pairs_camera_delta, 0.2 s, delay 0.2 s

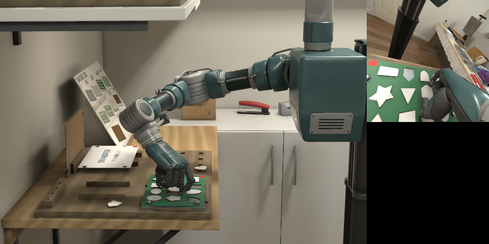R -23 183 1601, 1 97 23, 84 12 -53, 19, tips 17 23 107, 17 69 108, 7 45 63, -10 42 56, -22 41 51. Base. Camera 571, -1 -97 -23

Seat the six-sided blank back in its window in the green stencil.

position x=-1 y=+6 z=-1 rotation rx=+0.5 ry=+0.5 rz=+0.3 grip=-15 thumb thumb_x=+0 thumb_y=+5 thumb_z=-2 index index_x=+1 index_y=-7 index_z=-3 middle middle_x=+0 middle_y=+0 middle_z=+1 ring ring_x=+0 ring_y=+0 ring_z=+0 little little_x=+1 little_y=-1 little_z=+1 | base forward=+0 left=+0 turn_left=+0.0
